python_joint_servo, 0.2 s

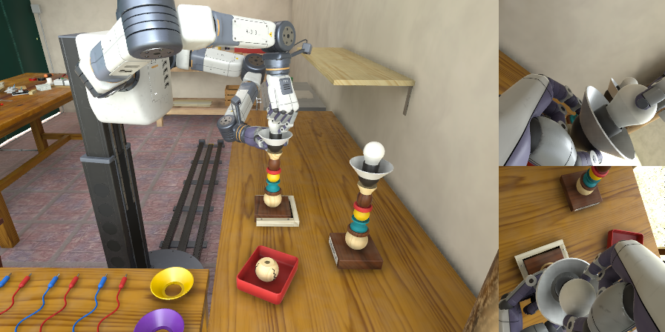R joints 120 39 -114 99 104 -84 101, 526 -167 300, -33 37 -87, 59 -63 -50, 25, tips 13 19 124, 14 74 125, 6 45 63, -10 43 56, -22 41 51. L joints 81 11 -119 107 -28 -71 -152, 525 -159 232, 34 -94 0, -94 -34 1, 27, tips 15 -17 124, 19 -73 126, 7 -45 63, -10 -42 56, -22 -41 51. Torso joints 744. Base. Camera 576 -1014 588, -13 89 -45, 99 15 1
right.servo_j([2.089, 0.687, -1.985, 1.727, 1.823, -1.466, 1.770])
right.gripper.move(0.025)
right.move_thumb(0.013, 0.019, 0.124)
right.move_index(0.014, 0.074, 0.125)
right.move_middle(0.006, 0.045, 0.063)
right.move_ring(-0.010, 0.043, 0.056)
right.move_little(-0.022, 0.041, 0.051)
left.servo_j([1.416, 0.190, -2.069, 1.859, -0.483, -1.240, -2.660])
left.gripper.move(0.027)
left.move_thumb(0.015, -0.017, 0.124)
left.move_index(0.019, -0.073, 0.126)
left.move_middle(0.007, -0.045, 0.063)
left.move_ring(-0.010, -0.042, 0.056)
left.move_little(-0.022, -0.041, 0.051)
torso.move(0.744)
base.move(0.000, 0.000, 0.000)

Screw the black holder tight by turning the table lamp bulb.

right.servo_j([2.098, 0.684, -1.992, 1.735, 1.833, -1.479, 1.907])
right.gripper.move(0.011)
right.move_thumb(0.020, 0.028, 0.123)
right.move_index(0.016, 0.065, 0.124)
right.move_ring(-0.010, 0.042, 0.056)
right.move_little(-0.021, 0.041, 0.052)
left.servo_j([1.453, 0.245, -2.096, 1.847, -0.592, -1.065, -2.570])
left.gripper.move(0.012)
left.move_thumb(0.018, -0.049, 0.115)
left.move_index(0.020, -0.041, 0.115)
left.move_ring(-0.010, -0.043, 0.056)
left.move_little(-0.021, -0.041, 0.051)
